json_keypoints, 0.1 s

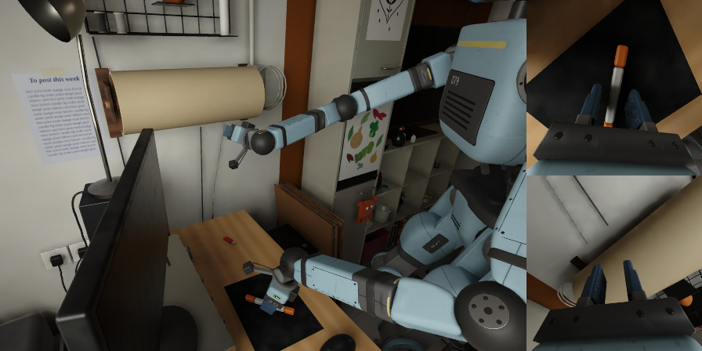R 798 -26 391, 80 -60 -8, 56 68 47, 30. L 570 325 26, 35 -5 -93, -10 -100 2, 40. Camera 460 885 694, 21 -87 -43, -97 -24 1
{"right": {"points": [702.5, 46.0, 400.3, 784.2, -42.9, 379.4, 812.1, -8.8, 402.9]}, "left": {"points": [527.5, 331.4, 138.2, 566.9, 295.7, 26.5, 572.6, 355.0, 25.5]}}

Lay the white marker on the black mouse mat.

{"right": {"points": [702.4, 46.3, 400.4, 784.1, -42.7, 379.5, 812.0, -8.5, 403.0]}, "left": {"points": [527.1, 331.4, 156.3, 566.5, 295.7, 44.7, 572.3, 355.0, 43.7]}}
